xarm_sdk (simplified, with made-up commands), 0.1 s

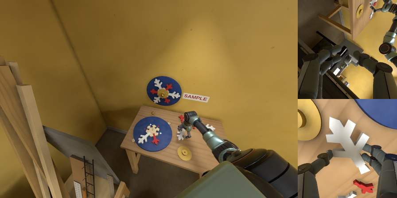R 432 -522 904, 0 0 -100, 100 -1 0, 58, tips 0 -38 145, 12 38 146, -12 38 146. L 155 35 1089, -4 -85 -53, 34 -51 79, 25, tips 0 21 145, 12 -20 147, -12 -20 147. Base. Head -26 39. Camera 129 -39 1690, 70 -34 -63, -44 -90 0
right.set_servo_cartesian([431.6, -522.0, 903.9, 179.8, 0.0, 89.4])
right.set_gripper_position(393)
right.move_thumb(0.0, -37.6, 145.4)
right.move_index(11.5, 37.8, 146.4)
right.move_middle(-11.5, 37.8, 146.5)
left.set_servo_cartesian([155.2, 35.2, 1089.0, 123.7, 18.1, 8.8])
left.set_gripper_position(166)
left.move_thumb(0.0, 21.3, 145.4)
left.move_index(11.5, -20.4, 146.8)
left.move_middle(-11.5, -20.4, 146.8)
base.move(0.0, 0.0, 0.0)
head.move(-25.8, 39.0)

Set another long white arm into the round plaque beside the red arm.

right.set_servo_cartesian([457.9, -490.8, 903.6, 179.8, -0.1, 115.9])
right.set_gripper_position(292)
right.move_thumb(0.0, -21.6, 142.5)
right.move_index(11.5, 24.4, 144.6)
right.move_middle(-11.5, 24.5, 144.6)
left.set_servo_cartesian([154.9, 35.3, 1089.1, 123.6, 18.1, 8.8])
left.set_gripper_position(168)
left.move_thumb(0.0, 21.2, 145.7)
left.move_index(11.5, -20.8, 146.9)
left.move_middle(-11.5, -20.8, 146.9)
base.move(0.0, 0.1, 0.0)
head.move(-25.6, 39.0)
